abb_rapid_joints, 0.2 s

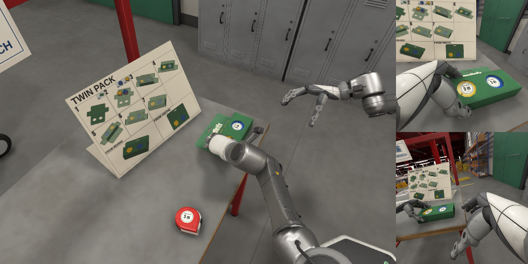R joints -7 47 -22 131 7 -46 93, 532 -272 943, 39 61 -69, 89 -45 10, 104, tips 9 -10 133, 25 112 135, 7 113 135, -12 114 131. L joints 57 24 -76 77 32 -32 92, 728 -88 869, -6 -57 -82, -100 10 0, 72, tips 11 -7 134, 25 -95 136, 7 -95 135, -11 -95 131. Torso joints 784. Base. Camera 583 493 1618, 26 -60 -75, -92 -40 0
T_ROB_R: MoveAbsJ [-7.2,46.7,-21.7,130.7,7.1,-45.6,92.8], vmax, fine, tool0;
T_ROB_R: g_MoveTo 103.7;
T_ROB_R: Set_thumb [8.7,-10.2,132.9];
T_ROB_R: Set_index [24.8,112.3,134.8];
T_ROB_R: Set_middle [6.8,112.9,135.3];
T_ROB_R: Set_ring [-11.8,113.5,131.4];
T_ROB_L: MoveAbsJ [57.3,24.0,-76.0,76.5,31.7,-32.0,91.7], vmax, fine, tool0;
T_ROB_L: g_MoveTo 71.8;
T_ROB_L: Set_thumb [11.4,-7.0,133.9];
T_ROB_L: Set_index [25.3,-95.0,135.7];
T_ROB_L: Set_middle [7.0,-95.0,135.3];
T_ROB_L: Set_ring [-10.8,-95.0,131.0];
Set_torso [784.1];
Set_base [0.0,0.0,0.0];

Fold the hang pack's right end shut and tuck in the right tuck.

T_ROB_R: MoveAbsJ [-7.2,46.7,-21.7,130.6,7.1,-45.5,92.7], vmax, fine, tool0;
T_ROB_R: g_MoveTo 103.3;
T_ROB_R: Set_thumb [8.2,-10.4,133.2];
T_ROB_R: Set_ring [-11.8,113.6,131.4];
T_ROB_L: MoveAbsJ [57.3,24.0,-76.0,76.5,31.6,-32.1,91.8], vmax, fine, tool0;
T_ROB_L: g_MoveTo 72.2;
T_ROB_L: Set_thumb [11.4,-5.9,133.9];
T_ROB_L: Set_index [25.3,-96.0,135.7];
T_ROB_L: Set_middle [7.0,-96.0,135.3];
T_ROB_L: Set_ring [-10.9,-96.0,131.0];
Set_base [-0.2,-0.2,0.0];
